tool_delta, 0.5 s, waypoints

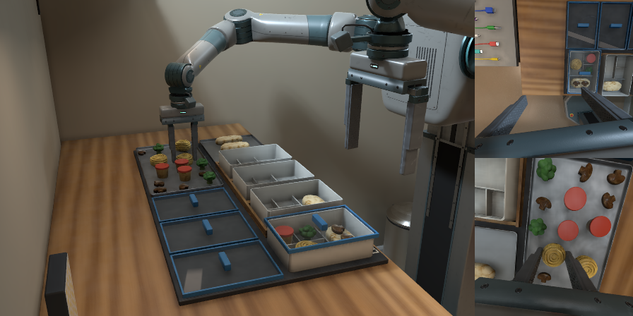R -174 520 1382, 0 100 0, -96 0 -29, 54. L 236 284 761, 0 100 0, -44 0 90, 128. Base. Camera 1399, -1 35 93, 100 2 0

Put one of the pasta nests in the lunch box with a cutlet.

R500500483500500500497 L500500500 B500500500
